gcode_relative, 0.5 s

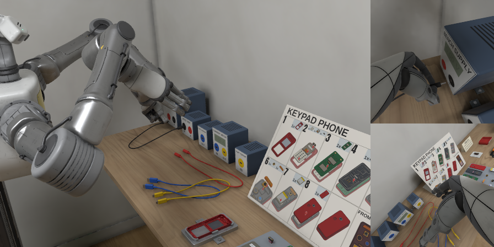R 466 -299 331, 48 58 -66, 56 -78 -28, 104, tips 9 -10 133, 25 112 135, 7 113 135, -11 113 131. L 595 220 40, 49 -16 -86, 14 -96 26, 0, tips 18 -40 122, 20 -61 123, 7 -49 67, -11 -47 60. Base. Camera 161 -1293 670, 31 87 -38, 93 -36 -8

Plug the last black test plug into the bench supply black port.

T2 G91 G1 X14.5 Y2.0 Z-0.8 A0.0 B0.1 C0.5 S0.0
